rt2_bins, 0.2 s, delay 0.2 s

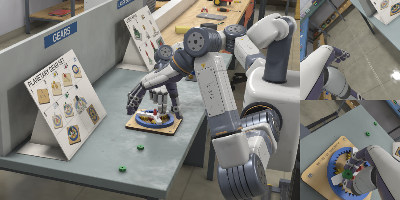R 469 -238 52, -1 0 -100, -17 99 1, 17, tips 15 30 124, 24 62 125, 6 62 125, -10 43 56, -22 41 51. L 322 457 339, 0 0 -100, -100 0 0, 96, tips 15 12 123, 21 -106 124, 4 -106 125, -13 -107 122, -28 -104 102. Camera 42 1581 828, 24 -90 -37, -96 -27 5

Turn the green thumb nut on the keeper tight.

0 128 128 131 128 127 218 190 128 127 128 128 130 128 128 131 128 128 128 128 128 128 128 128 128 128 128 128 128 0 128 128 128 128 128 128 128 128 128 128 128 128 128 128 128
